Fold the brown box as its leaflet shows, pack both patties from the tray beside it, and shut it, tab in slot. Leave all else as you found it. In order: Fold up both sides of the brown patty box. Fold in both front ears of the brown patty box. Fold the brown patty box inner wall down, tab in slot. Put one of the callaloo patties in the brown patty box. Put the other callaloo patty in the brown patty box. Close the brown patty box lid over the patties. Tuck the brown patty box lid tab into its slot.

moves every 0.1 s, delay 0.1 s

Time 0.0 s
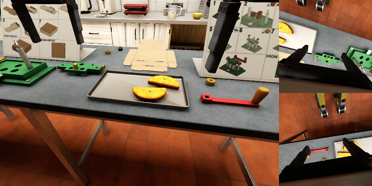C538 R545527294500600500400500510110e606505275 L451529339500600500400500510110e407506291

hold
R500498500 L500498500
R500494500e500494500 L500494500e500494500
R500488500e500487500 L500488500e500487500
R500482500e500482500 L500482500e500482500
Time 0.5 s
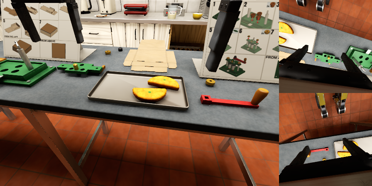C538 R545526294500600500400500510110e606506275 L451529339500600500400500510110e407507291

R500477500e499479500 L500478500e501479500
R500474500e498477500 L500474500e502477500
R500477500e499479500 L500477500e501479500
R500480500e500480500 L500480500e500481500
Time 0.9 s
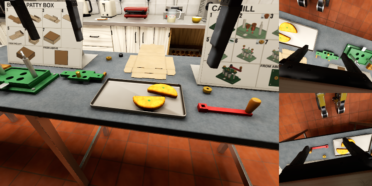C538 R545525294500600500401500510110e606505275 L451527339500600500400500510110e408507291

R500482500e500481500 L500482500e499481500
R500481500e500481500 L500481500e499480500
R500480500e500480500 L500480500e500480500
R500481500e500480500 L500481500e500480500
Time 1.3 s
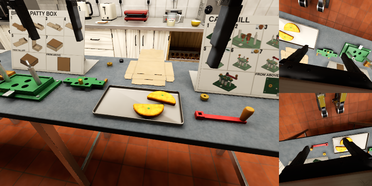C538 R545525294500600500400500510110e606505275 L451527339500600500400500510110e408507291

R500481500e500480500 L500481500e500480500
R500480500e500480500 L500480500e500480500
R500480500e500480500 L500480500e500480500
R500480500e500480500 L500479500e500480500
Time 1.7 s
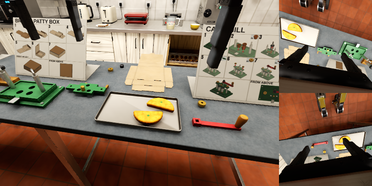C538 R545525294500600500401500510110e606505275 L451527339500600500400500510110e408507291

R500480500e500480500 L500480500e500480500
R500481500e500481500 L500481500e500481500
R500482500e500481500 L500482500e500482500
R500483500e500482500 L500483500e499482500
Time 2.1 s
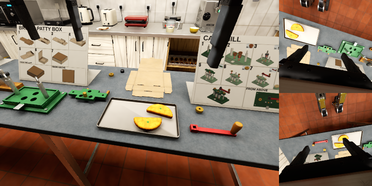C538 R545525294500600500400500510110e606504274 L451527339500600500400500510110e408506291

R500486500e502483500 L500486500e498483500
R500492500e502489500 L500492500e498489500
hold
hold
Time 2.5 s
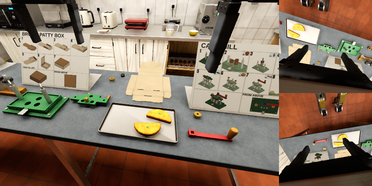C538 R545527294500600500400500510110e607505275 L451529339500600500400500510110e407507291

hold
hold
hold
B500500502
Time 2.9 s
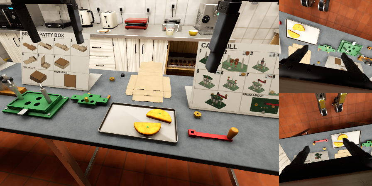C538 R545527294500600500400500510110e607505275 L451529339500600500400500510110e407506291

B501500508
B502500518
B504500528
L498500500 B505500538
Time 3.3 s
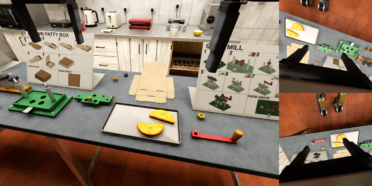C538 R545527294500600500400500510110e607505273 L451529339500600500400500510110e408506292

R499500501 B506500547
B507500555
B508501561
B509501567
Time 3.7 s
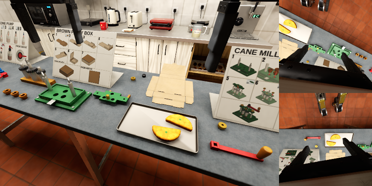C538 R545527294500600500400500510110e608505272 L450529339500600500400500510110e408506293

L499500500 B510501572
B510500577
B510501579
B511501580
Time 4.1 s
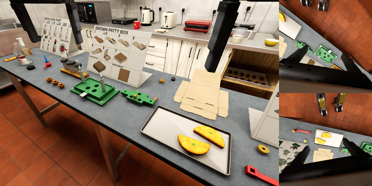C538 R545527294500600500400500510110e608505271 L450529339500600500400500510110e409506293

R499499500 B511501580
B510500578
B509501575
R500500499 B509501572
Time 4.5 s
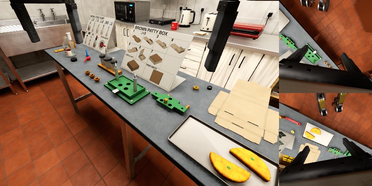C538 R545526294500600500400500510110e608505271 L450529339500600500400500510110e409506293

B509501567
B508500560
B507500552
R501500499 B506500545
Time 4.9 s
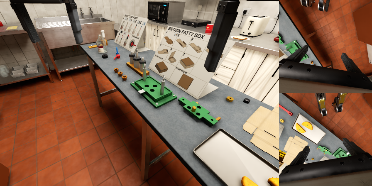C538 R545526294500600500400500510110e607505272 L450529339500600500400500510110e408506292

L501500500 B505500536
B503500526
B502500516
R501500499 L501500500
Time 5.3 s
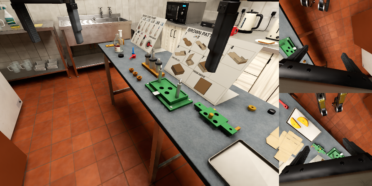C538 R545527294500600500400500510110e607505274 L450529339500600500400500510110e407506291

L501500500 B502500496
B505500486
B510500475
R501500501 L501500501 B514500465
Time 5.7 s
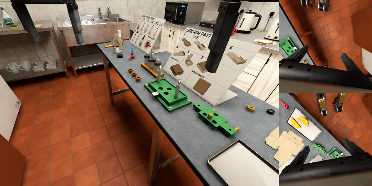C538 R545527294500600500400500510110e606505275 L451529339500600500400500510110e406506290

B517499456
R501500500 L501500501 B520499448
B522499441
L501500501 B525499434
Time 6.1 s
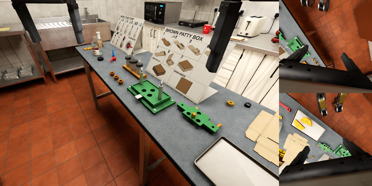C538 R546526294500600500401500510110e605505276 L451529339500600500400500510110e405506288

B527498429
R501500500 B529498424
B530498422
B530498420
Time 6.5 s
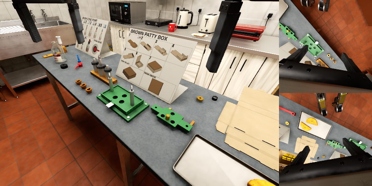C538 R546526294500600500401500510110e605505276 L451529339500600500400500510110e405506287

L500500500 B530497420
B530497422
B529498425
B527498428
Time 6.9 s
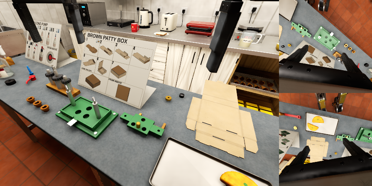C538 R546527294500600500400500510110e605505276 L451529339500600500400500510110e405506287

B525499433
B522499440
B520499447
L499500499 B517499455
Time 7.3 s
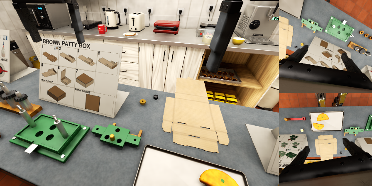C538 R546526294500600500400500510110e607505274 L451529339500600500400500510110e407506291

B513499465
R499500500 B509500475
B506500484
L498500499
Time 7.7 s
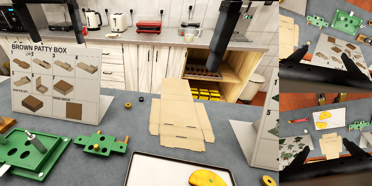C538 R546527294500600500400500510110e606505275 L451529339500600500400500510110e407506290

hold
hold
hold
hold
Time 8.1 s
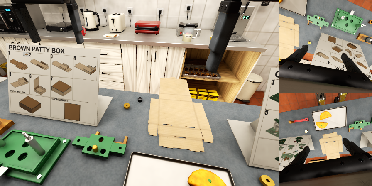C538 R546526294500600500400500510110e607505275 L451529339500600500400500510110e407506291

R508522511e511503491 L519518499e503495499
R516545521500501501460e520507483 L538536497500501500460e508494502
R521554526500501501460e521517487 L546543496500501499460e512500509
R520553526500501501460e517525495 L546543496500501499460e515506514
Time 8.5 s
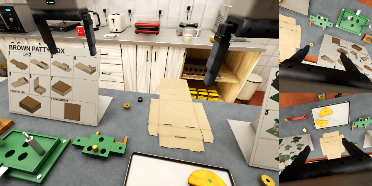C538 R550539300499600500401499511090e611506271 L461539338500600500401500511086e409505292

R518553525500501501481e514527498 L545543496500501499484
R519553525501501501500 L546542496
R520553525501501501500 L546541495500501499500
R520553525 L546542496
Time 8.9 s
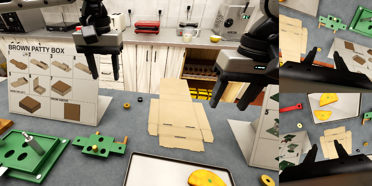C538 R558562311498600500401498512056e617518270 L481557336501600500401501512055e417508299

R519553525501501501500 L545543496500501498500
R518551524501502501500 L544543496
R515543520e501515502 L544543496500501499500e536516514
R512533515 L542543497500501499500e537517512
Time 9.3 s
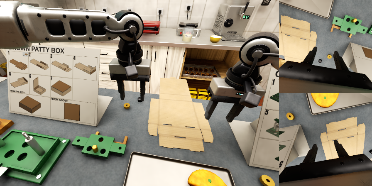C538 R566585321497600500401497514056e619529270 L500576334502600500401502513055e431515307

R508522510 L536542497500501499500e533521510
R504514507 L529539497e526521507
R502507504 L516524499e515512503
L505508500
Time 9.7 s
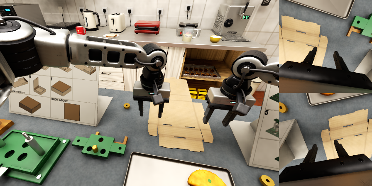C538 R569594325497600500401497514056e619532271 L515594333502600499401503514055e445524311

hold
L499499500500501499500
hold
L500500500500500500500
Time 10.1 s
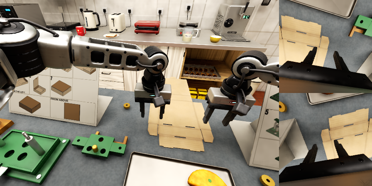C538 R569594325497600501401497514056e619532271 L515594333504600499401504515055e446524311

hold
R500504500 L500503500
R500520501500500502500 L502519501500500498500
R499535502500500503500 L504535502499500497500
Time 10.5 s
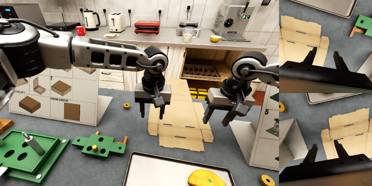C538 R569595325496600501401496514056e619533271 L515595333504600500401504515055e446525311

R499533502500500503500 L505533502499500497500
R499522501 L504522500
R499515500501500502500 L502515499501500498500
R497512500 L502512499
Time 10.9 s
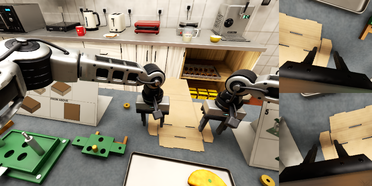C538 R569607326493600501401493514056e619538272 L517608333507600499401507515055e447532312

R493507501 L507506499500500499500
R487502501500501500500 L511502499
R482501497500505501500 L504501502500504500500
R480501493500509501500 L495501505500509499500
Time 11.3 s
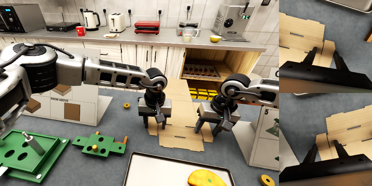C538 R566610326493600501402493516057e618540273 L519610333507600499401507515056e449534312

R476501490500510502500 L490501507500511498500
R474501491500510502500 L489501506499512498500
R474500491500511502500 L489501506499512499500
R474500490500511503500 L489501506499511499500
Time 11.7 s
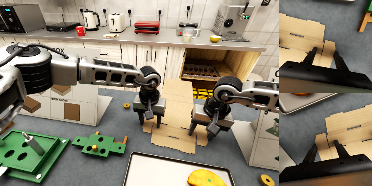C538 R559610322494600502405494531058e616540275 L514610336507600498405507530056e446535312

R474500491501511503500e495499506 L490501505500511498500
R477500491501510503500e493498507 L490501505500511498500
R489499492500506503500 L488499506499507498500
R503497495 L489498508
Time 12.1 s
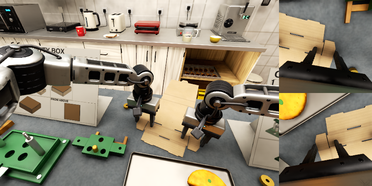C538 R551611318494600503411493544056e614540278 L508610339507600497411507544055e442536312

R514499507 L498499515
R514500520 L509500522
R513502527 L514502526
R512502526 L514502525
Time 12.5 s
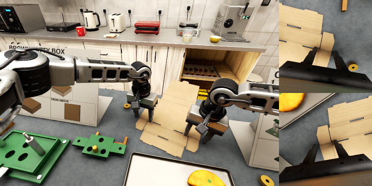C538 R555610323492600503411491545056e615540276 L509610346508600496411509545055e444537312

R508502516 L509502516
hold
hold
R501502502501500500500
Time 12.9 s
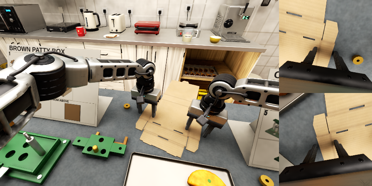C538 R558611328492600503411492545056e614541278 L512610352507600496411509545055e452539313

L500501502
R500502503 L498497504
L496493505500500500485
R500502504501500499500 L498494502500500499500
R499502504 L501501500499500498460
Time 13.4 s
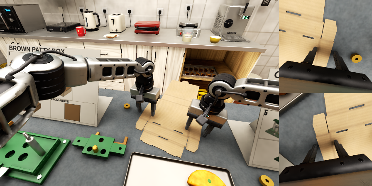C538 R558610328492600503411492546056e613541278 L511609353507600496411508545047e451539312

R497502504501499500500 L502509499499500499460
R495503504 L501513500
R492503505 L500510500
R491502505
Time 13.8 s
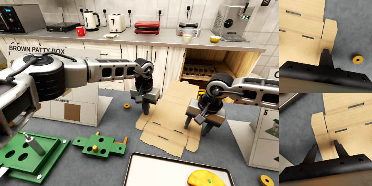C538 R557611330494600503411493546056e612541280 L512610353509599495411510545000e451540313

R493496504
R493489504
R492476504
R490466505 L501508499
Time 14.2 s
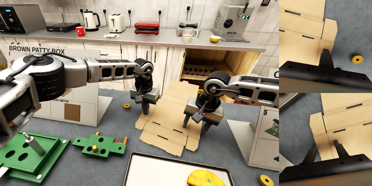C538 R556609330495600503411494545057e611540281 L511611353509600496411510545000e451540313

R486459507
R482456509
R477456511
R475461512e483481512
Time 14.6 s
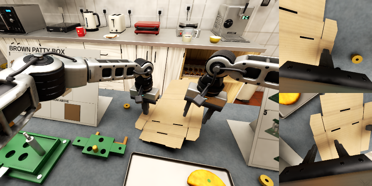C538 R553592332495600503411494545058e609533282 L511611353508600496411509544000e451540313

R481477509e488488508
Re495496503
hold
hold
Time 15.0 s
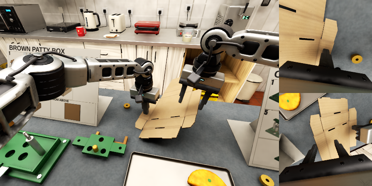C538 R548580335495600503411494545057e604527286 L511610353508600496411509545000e451540313

R503518498
R512534494
R514543493
R512542494 L502506499
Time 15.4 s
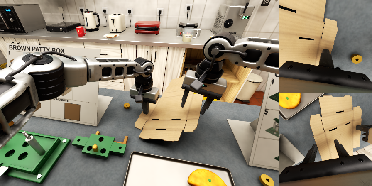C538 R551587333495600503411494545057e608530284 L511610353508600496411509545000e451540313

R509540495 L502498498
R509536495 L502488498
R513523492 L501484499500500500500
R516511490500500501465 L500488500501500501540e501490500
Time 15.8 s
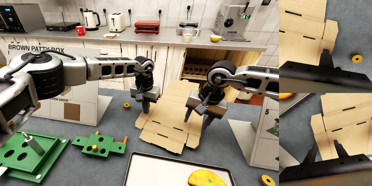C538 R556603330493600504411492545056e612538279 L512607352509600495411510545000e451538312

R508507496501500502500 L499500500501500501540e501495500
R498509501501500502462 L499509501500500500540
R495512502 L501514500499500500525
R497513501 L504512498
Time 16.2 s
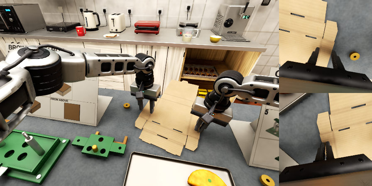C538 R560608328491599505411490545000e615540276 L511606353508600496411509545040e451537312

R500509500 L509507495
L512503494
L512498495499500498500
L514494494498501495500
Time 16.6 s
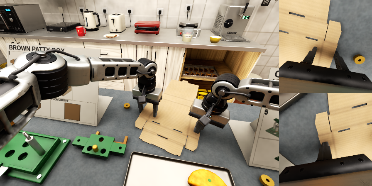C538 R559610329491600505411490545000e615541277 L514610352507600496411508544057e454538312

R500507500500500501500 L515491493497501494500
L514490493497501494500
L512491494497501494500
L510493494497501494460
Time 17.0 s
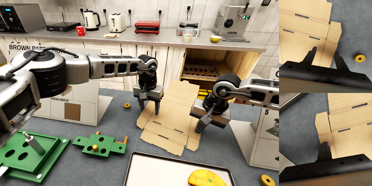C538 R560610328492600505411490545000e615541277 L515606351510599495411512544058e453537312

L509496495498501496460
R497508501 L512501493498501497462
hold
L505500498
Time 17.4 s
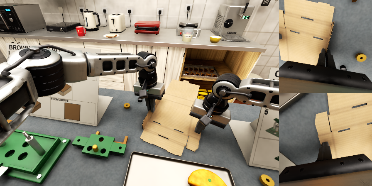C538 R560610329491600505411490545000e615541277 L516603350513599493412515544002e451537313

L507490497
L508476497
L512463494
L517457492
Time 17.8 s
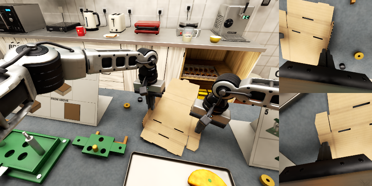C538 R560610329492600505411491545000e615541277 L517599350513599493412515544002e452534313

L524456489
L527460487
L523473489
L515489493
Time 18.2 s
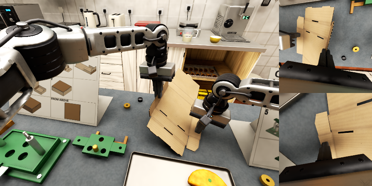C538 R560610329492600505411491545000e615541277 L523580347513599494411514544002e456525311

L509498496
hold
hold
hold
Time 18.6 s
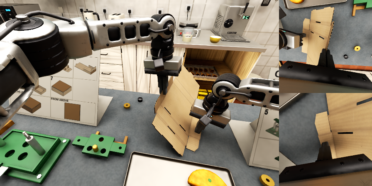C538 R560610329492600505411491545000e615541277 L526576346513599493412515544002e458523311

L496517503
L488531507
L486541508
R497506501 L490544506e489520503
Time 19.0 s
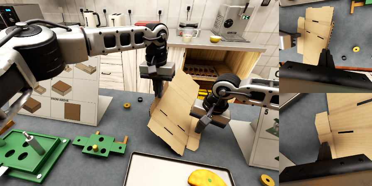C538 R560610329492600505411491545000e615541277 L520586349513599493412515544002e454528312

R497497501 L494544504e493520502
R497488501 L499540501e497519501
R498485501500500500500 L499530500
R499488500500500499540 L498517501
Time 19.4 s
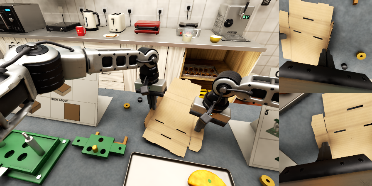C538 R559607328491600504411490545000e615540276 L518601349515598492412517544002e451535312

R500499499499500499540 L498509500
R501509500499500500540
R499514501500500500525
R496512502
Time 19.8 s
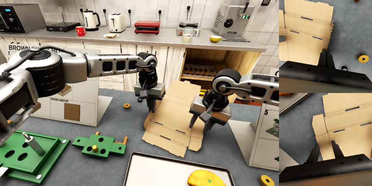C538 R559608329492600504411491545054e614539277 L518604349516598492412518544002e451537312

R492507504
R488502507
R486497507501500502500
R487493506503500505500
